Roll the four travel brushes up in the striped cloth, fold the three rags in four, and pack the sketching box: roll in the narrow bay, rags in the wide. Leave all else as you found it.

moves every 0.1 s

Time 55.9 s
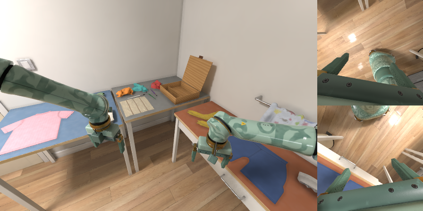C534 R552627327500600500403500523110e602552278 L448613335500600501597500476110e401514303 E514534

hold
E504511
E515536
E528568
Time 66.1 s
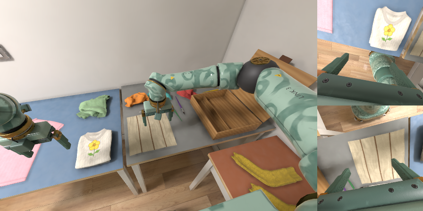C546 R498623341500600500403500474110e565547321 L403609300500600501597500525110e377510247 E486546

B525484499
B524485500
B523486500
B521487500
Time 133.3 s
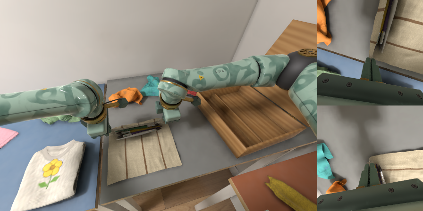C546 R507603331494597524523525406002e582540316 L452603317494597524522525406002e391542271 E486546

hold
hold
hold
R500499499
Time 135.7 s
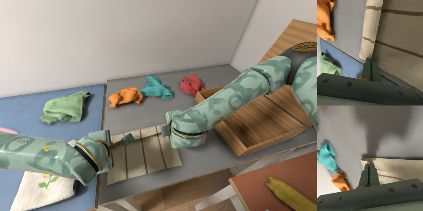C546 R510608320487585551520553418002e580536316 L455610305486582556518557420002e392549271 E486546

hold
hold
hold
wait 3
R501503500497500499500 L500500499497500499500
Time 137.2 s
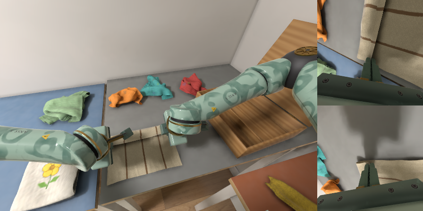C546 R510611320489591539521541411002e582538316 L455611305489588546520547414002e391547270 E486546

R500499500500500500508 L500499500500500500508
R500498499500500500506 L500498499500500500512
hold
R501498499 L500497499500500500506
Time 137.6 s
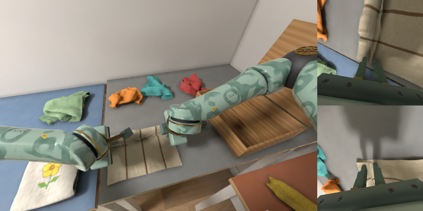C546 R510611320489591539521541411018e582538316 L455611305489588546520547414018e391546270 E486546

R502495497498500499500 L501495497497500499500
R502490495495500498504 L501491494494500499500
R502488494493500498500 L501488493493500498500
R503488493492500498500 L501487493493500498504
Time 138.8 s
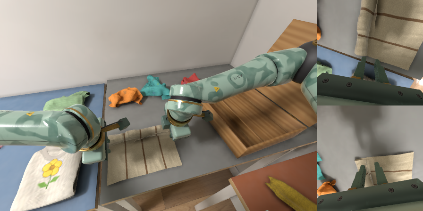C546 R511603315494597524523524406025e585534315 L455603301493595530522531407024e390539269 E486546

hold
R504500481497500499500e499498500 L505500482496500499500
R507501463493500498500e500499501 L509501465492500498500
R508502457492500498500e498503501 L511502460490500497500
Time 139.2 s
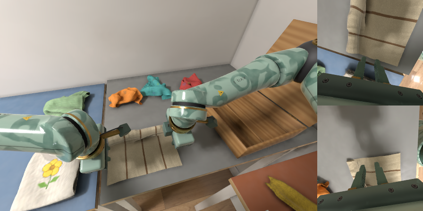C546 R513604306495598518523518405025e584533315 L458603292494597523522524406024e390538270 E486546

R507504462492500498500e499506502 L510504464489500497500
R506506469491500498500e498507501 L508506470489500497500
R505507475491500498497 L506507476489500498500
R504508482492500498500 L504508483489500498500
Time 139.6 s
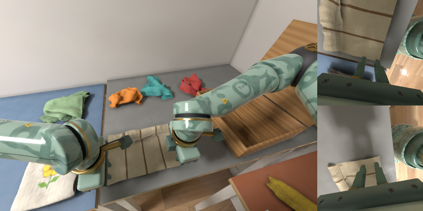C546 R516606294498600506524506403022e584536315 L461606281498600508523508403024e391539270 E486546

R502509488492500498500 L503509490490500497500
R501512494 L501512495493500498500
R500514498 L500514498
R500512500 L500512499
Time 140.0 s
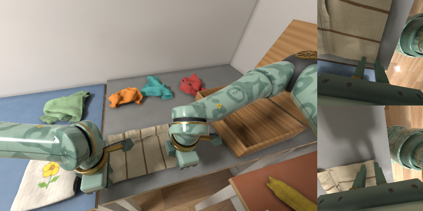C546 R516612292500600500524500403022e583541315 L461612279500600500523500403024e391543270 E486546

R500509500 L501508500
R500505500 L500505500
R500503500500500500500 L500504499
hold
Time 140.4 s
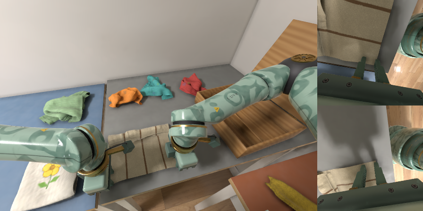C546 R516614292500600500524500403022e583543316 L461614279500600500523500403024e391545270 E486546

R500501499
hold
hold
R501500499 L500500500
R501501500500500500496 L500501500500500500494
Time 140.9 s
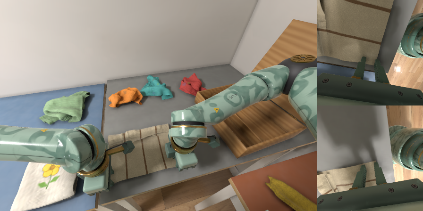C546 R516614292500600500524500403022e583543316 L461614279500600500523500403024e391545270 E486546

R500502501 L500501501
R499501501500500500496 L500501501500500500490
R499501502 L499501502
R500501503500500500496 L499501502500500500497
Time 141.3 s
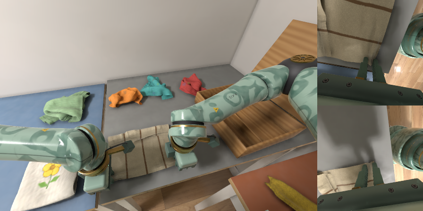C546 R516614293500600500524500403014e583543316 L461614279500600500523500403014e391546270 E486546

R500501503 L499501503
R499501503500500500497 L500501503500500500497
R499501503 L499501503
R499501503500500500495 L499501502500500500495
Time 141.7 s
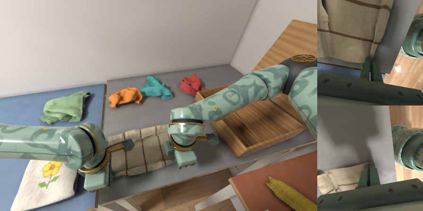C546 R516614294500600500524500403004e583543316 L461614280500600500523500403005e391546270 E486546

L499501502
R500501502
L500501501
L500501501
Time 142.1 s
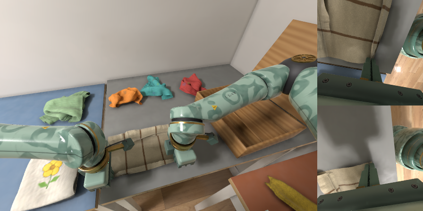C546 R516614294500600500524500403002e583543316 L461614281500600500523500403002e390546270 E486546

hold
hold
R499493503 L499492503
R499484506 L497484506
R499477509 L497477508
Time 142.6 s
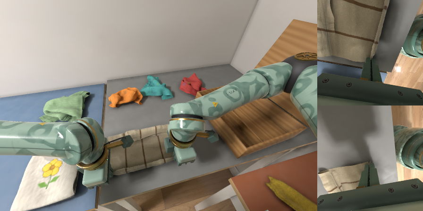C546 R515611295500600500524500403002e584541315 L460611282500600500523500403002e390543269 E486546

R498475511 L497474510
R497474514 L496474513
R496474516 L496474516
R496475519498500499500 L495475518498500499500
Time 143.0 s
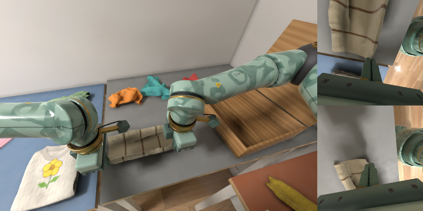C546 R514601301500600500524500403002e585535315 L459601287500600500523500403002e389535269 E486546

R495476522496500498500 L494476521496500499500
R494480524495500498500e495485500 L493481524494500499500
R494484525495500498500 L494484525494500499500
R494488526494500498500 L493488526494500499500
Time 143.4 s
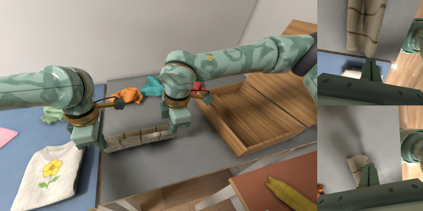C546 R512592310502600493524493403002e583529315 L456592297502600493523492403002e390531269 E486546

R494492526494500498500 L493491526495500499500
R494495526495500499500 L493495526495500499500
R494498526495500499500 L493497525495500499500
R495501525494500498500 L493501524494500499500
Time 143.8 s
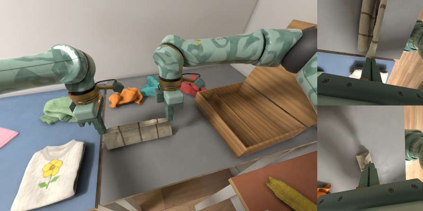C546 R509589321503599484524483404002e578528316 L454589308504599484523484404002e394531272 E486546

R495505525494500498500 L493505524493500498500
R495509523494500498500 L493510523493500498500
R495512521494500498500 L494512521494500499500
R496515519494500497500 L495515519494500499500
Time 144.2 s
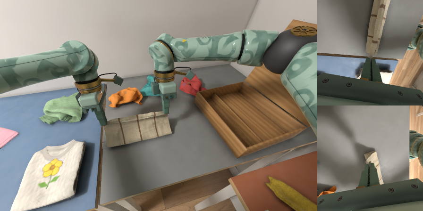C546 R506593331506596474523473406002e570530318 L451593318508596474522473406002e400534277 E486546

R497516517494500497500 L495516517494500499500
R497518515493500498500 L495518515493500499500
R497519513494500498500 L496518513494500499500
R499513508 L498512508496500500500
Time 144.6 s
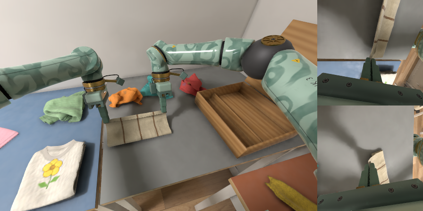C546 R504600338508593464522464410002e560534319 L449599325510593465521464409002e408540282 E486546

R500505502499500499500 L498505502
hold
hold
hold
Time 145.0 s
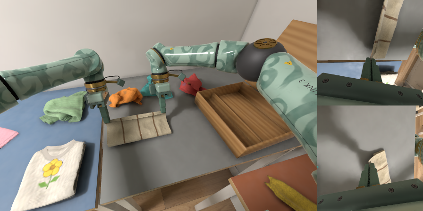C546 R504601339509593464522463410002e558535319 L449601326510593464521463410002e409541282 E486546

R500506505499500499500 L499506504499500500500
R499511510 L497511508
R498514512498500499500 L496514511498500500500
R498513512498500499500 L497513510498500500500
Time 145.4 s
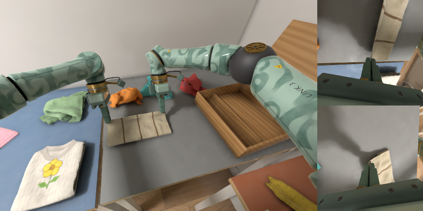C546 R503604342509592462522461411002e554538319 L448604329510592462521461410002e413544284 E486546

R499512510 L497512509
R499511508 L497511508
R499510508 L497509508
R499509507 L498508507
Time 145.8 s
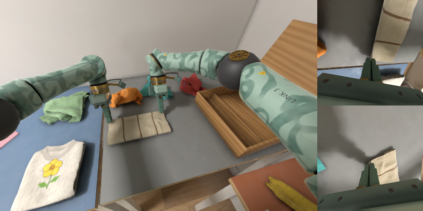C546 R502609346509591460521459411002e548542318 L447609332511591461521460411002e419548286 E486546

R500506504 L498505504
hold
L499500499
hold
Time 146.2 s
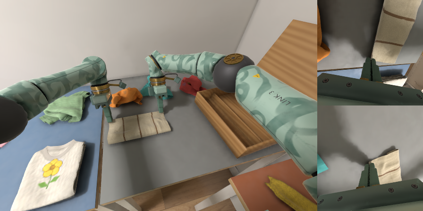C546 R502610347509591461522460411002e546543318 L447610334511592461521460411002e421549286 E486546

hold
hold
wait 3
R501502501502500500500 L499502500501500501500
R501504501504500500510 L499504501503500501510
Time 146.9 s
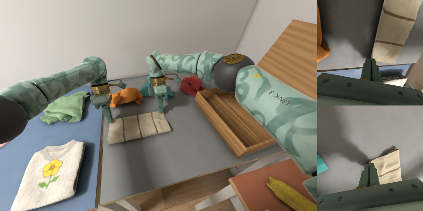C546 R502611347509592461522460411002e546543318 L447611334510592462521461411002e421549286 E486546

R501504501504500500507 L499503501504500501507
R499501500503500501504 L500501500503500501504
R499499500502499501500 L500500500502500501500e495503498
R500499501503500501508 L500500500503500501505
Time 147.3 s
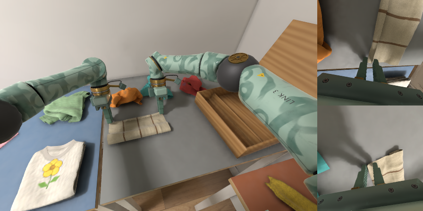C546 R502612348508594466522465409016e549543318 L447611334509594466522465409016e418549285 E486546

R499499505506500502500 L499500504506500502500
R497499509510500503500 L498499509510500502500
R497499511512500503500 L497499511512500503500
R497498511511500503504 L497498511512500503504
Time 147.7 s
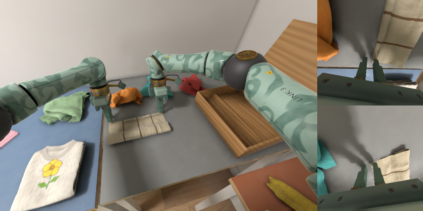C546 R501612351505597477523477406017e553541319 L446612337506597478522477405017e414549284 E486546

R498493508510500502500 L498493508510500502500
R499487504508500502503 L499487504508500502503
R499483501507500502500 L499483502507500502500
R499483501507500502500 L500484501506500502500
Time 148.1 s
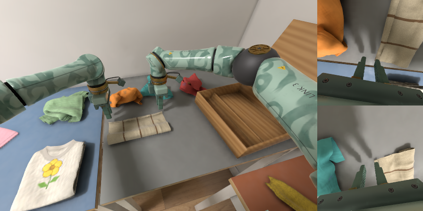C546 R501607354502599490524489403024e558538319 L445607340503599490523490403024e409545282 E486546

R500490501 L500490501504500501500
R500496500
hold
hold
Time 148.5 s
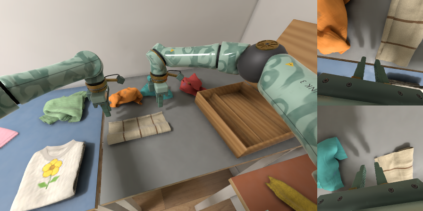C546 R500605354502600493524493403024e560536319 L445605340502600494523494403024e408544281 E486546

R493493485502500501511 L515493490502500500511
R486487472504500501521 L528487481504500501521
R487486466505500501500 L530486475505500501500
R492490468504500501504 L523490474504500501505
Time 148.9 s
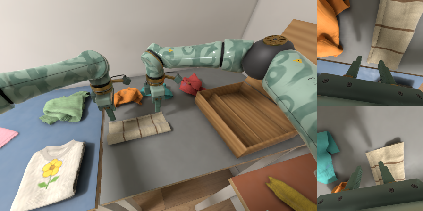C546 R496601345501600498524498403045e562533319 L454601334501600499523499403045e406541281 E486546

R499495470502500501500 L516495473
R504498472501500501505 L510498473500500500504
R506499473 L507500473500500500500
R507500474499500500504 L506500473500500500504
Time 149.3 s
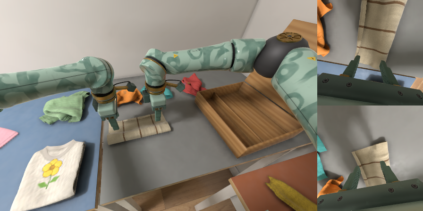C546 R497600333499600501524501403054e568532318 L459600323500600501523501403054e402539278 E486546

R506501474 L507500474
R506501475 L506501476
R504500484 L504501485
R502500494500500500500
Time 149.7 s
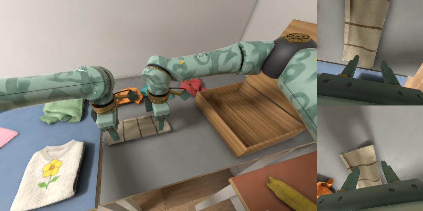C546 R499601324500600500524500403058e571533318 L461601314500600501523501403058e399538277 E486546

hold
hold
hold
hold
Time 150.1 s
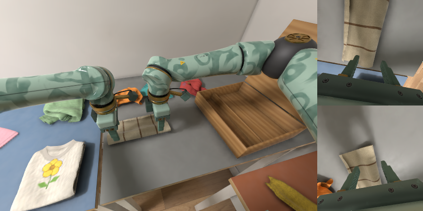C546 R500601324500600500524500403058e571533318 L461601314500600501523500403058e399538277 E486546

R499507499 L502507500
R497514499500500500503e495505501 L503514500500500500503
R497518498 L504518500
R497516498 L503517500
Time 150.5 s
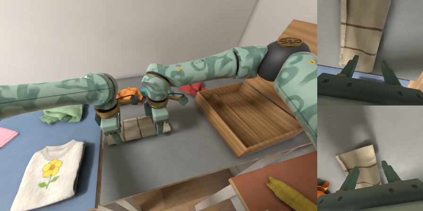C546 R499607324500600500524500403061e570535318 L462607314500600500523500403061e401541277 E486546

R498513498 L502513500
R499510499 L501509500
R500508500 L500507500
R500507500 L500508499
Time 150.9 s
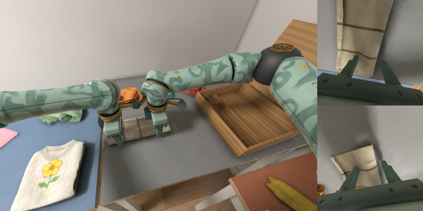C546 R498611324500600500524500403061e569538319 L463611315500600500523500403061e401544278 E486546

R500507499 L500508499
R500507499 L500507499
hold
R500501500 L500501500
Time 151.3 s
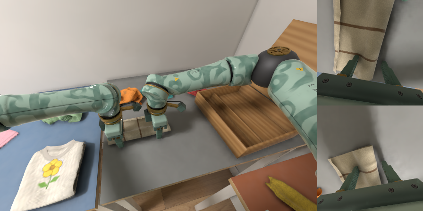C546 R498613324500600500524500403061e568540319 L463613315500600500523500403061e401546278 E486546

hold
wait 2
R501499499500500500497 L500499499500500500497
hold
R500499499500500500497 L500499499500500500497
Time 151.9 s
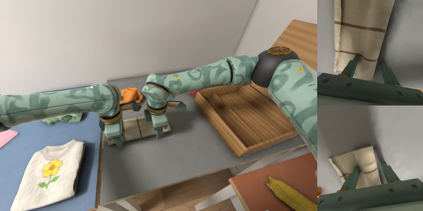C546 R498613324500600500524500403058e568540319 L463613315500600500523500403058e401546278 E486546

L500500499500500500496
R500500500500500500497
L500500499500500500497
R501500499500500500497
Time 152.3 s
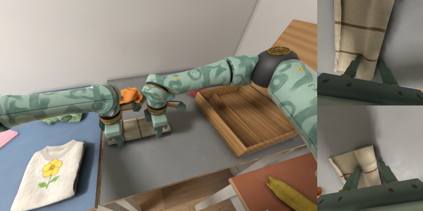C546 R498613324500600500524500403052e568540319 L463613315500600500523500403051e401546278 E486546

R500499499 L501499499500500500496
R500499499500500500497
L500499500500500500497
R500500499500500500497
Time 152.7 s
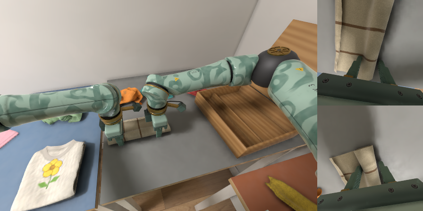C546 R498613323500600500524500403046e568540319 L463613315500600500523500403044e401546278 E486546

L500499499500500500497
hold
R501499500
R501499500500500500497 L500500500500500500497
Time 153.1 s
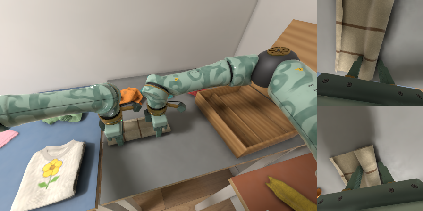C546 R498613323500600500524500403043e568540319 L463613314500600500523500403041e401546278 E486546

R500499500500500500497 L500500500500500500497
R500499499500500500497 L500500499500500500497
hold
R500499499500500500497 L500499499500500500497
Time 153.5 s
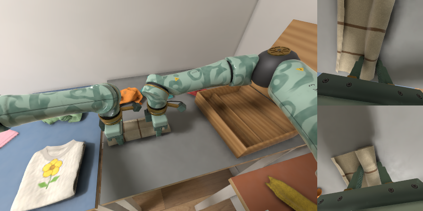C546 R498613323500600500524500403037e568540319 L463613314500600500523500403035e401546278 E486546

hold
R500500500501500500497 L500499500500500500497
hold
R500500499500500500497 L501500500500500500497
